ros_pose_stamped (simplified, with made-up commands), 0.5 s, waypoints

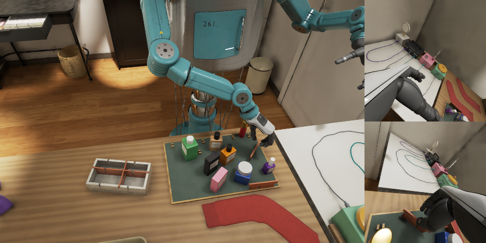R 472 95 86, -4 4 -100, 68 73 0, 17, tips 15 31 124, 21 62 125, 4 63 125. L 403 401 308, 43 -81 -41, -68 -58 44, 96, tips 15 12 123, 21 -106 124, 4 -106 125. Base. Camera 983 -286 802, -67 11 -74, 16 99 0
right_pose: {position: {x: 0.4721, y: 0.0955, z: 0.0862}, orientation: {x: -0.365, y: -0.931, z: -0.010, w: 0.025}}
right_gripper: {position: 0.0168}
right_thumb: {thumb_x: 0.0149, thumb_y: 0.0307, thumb_z: 0.1241}
right_index: {index_x: 0.0210, index_y: 0.0622, index_z: 0.1253}
right_middle: {middle_x: 0.0040, middle_y: 0.0628, middle_z: 0.1250}
left_pose: {position: {x: 0.4028, y: 0.4014, z: 0.3084}, orientation: {x: 0.804, y: -0.241, z: 0.382, w: 0.386}}
left_gripper: {position: 0.0960}
left_thumb: {thumb_x: 0.0151, thumb_y: 0.0120, thumb_z: 0.1231}
left_index: {index_x: 0.0212, index_y: -0.1056, index_z: 0.1242}
left_middle: {middle_x: 0.0040, middle_y: -0.1062, middle_z: 0.1253}
base: {forward: 0.0000, left: 0.0000, turn_left: 0.000}

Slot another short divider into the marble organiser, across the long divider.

right_pose: {position: {x: 0.4684, y: 0.0993, z: 0.0507}, orientation: {x: -0.363, y: -0.926, z: -0.038, w: 0.101}}
right_gripper: {position: 0.0175}
right_thumb: {thumb_x: 0.0148, thumb_y: 0.0305, thumb_z: 0.1241}
right_middle: {middle_x: 0.0033, middle_y: 0.0628, middle_z: 0.1250}
left_pose: {position: {x: 0.4028, y: 0.4014, z: 0.3086}, orientation: {x: 0.804, y: -0.241, z: 0.382, w: 0.386}}
base: {forward: -0.0001, left: -0.0002, turn_left: 0.000}
